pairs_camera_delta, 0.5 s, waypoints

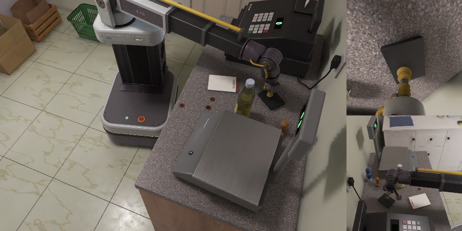R 404 -86 1131, 26 60 75, 87 -48 8, 40. Camera 918, -4 -58 -81

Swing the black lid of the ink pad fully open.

position x=+28 y=+7 z=+4 rotation rx=+2.5 ry=-4.0 rz=-0.9
